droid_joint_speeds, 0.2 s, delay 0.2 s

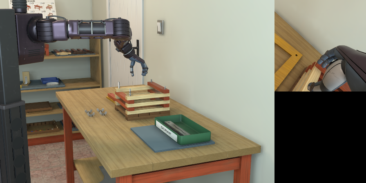R joints 92 51 -110 95 51 -67 90, 576 -277 184, 0 1 -100, 85 -53 0, 46, tips 13 10 105, 18 69 105, 3 69 105, -11 70 102, -23 71 92. Torso joints 713. Base. Camera -1029 -1426 544, 79 57 -23, 58 -81 -1

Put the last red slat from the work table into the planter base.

[-0.33, -0.47, 0.04, -0.22, -0.21, -0.07, 0.36, 0.43, 0.000, 0.000, 0.000, 0.000, 0.000, 0.000, 0.000, 0.000, 0.000, 0.000, 0.000, 0.000, 0.000, 0.000, 0.000, 0.000, 0.000, 0.000, 0.00]
